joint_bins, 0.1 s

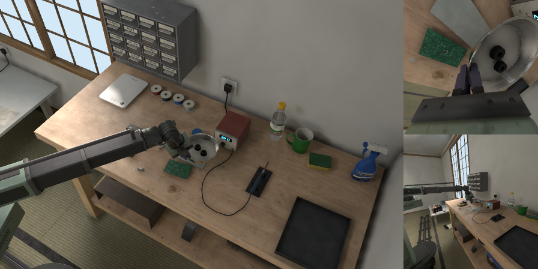R joints 57 158 181 0 -70 -90, 486 -673 1001, 19 -29 -94, 52 -79 34, 7. Torso joints 703. Base. Camera -387 -872 2186, 64 10 -76, 15 -99 0

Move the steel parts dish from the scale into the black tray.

128 128 128 128 128 128 0 128 119 104 126
